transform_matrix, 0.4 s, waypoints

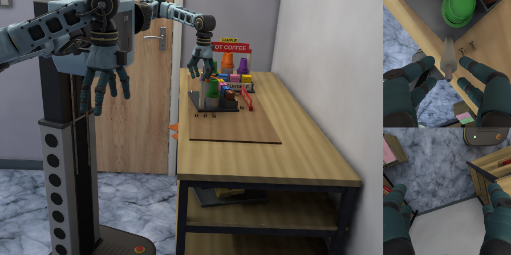R 318 -411 309, 0 0 -100, 0 100 0, 112, tips 19 -66 131, 19 66 131, -19 66 131, -19 -66 131. L 288 388 175, -2 0 -100, 97 -22 -1, 34, tips 18 25 131, 19 -25 131, -19 -25 131, -19 24 131. Base. Camera 796 -1176 619, -30 87 -39, 94 35 6
right matrix: -1.000 0.003 0.000 0.318 0.003 1.000 0.000 -0.411 0.000 0.000 -1.000 0.309; gripper: 0.112; thumb: 0.019 -0.066 0.131; index: 0.019 0.066 0.131; middle: -0.019 0.066 0.131; ring: -0.019 -0.066 0.131
left matrix: 0.223 0.975 -0.015 0.288 0.975 -0.223 -0.004 0.388 -0.007 -0.014 -1.000 0.175; gripper: 0.034; thumb: 0.018 0.025 0.131; index: 0.019 -0.025 0.131; middle: -0.019 -0.025 0.131; ring: -0.019 0.024 0.131
base: 0.000 0.000 0.000

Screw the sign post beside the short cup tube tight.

right matrix: -1.000 0.003 -0.001 0.318 0.003 1.000 0.000 -0.411 0.001 0.000 -1.000 0.309
left matrix: 0.222 0.975 -0.012 0.295 0.975 -0.222 -0.003 0.389 -0.005 -0.011 -1.000 0.175; thumb: 0.018 0.025 0.132; ring: -0.019 0.025 0.131
base: -0.004 0.000 0.000
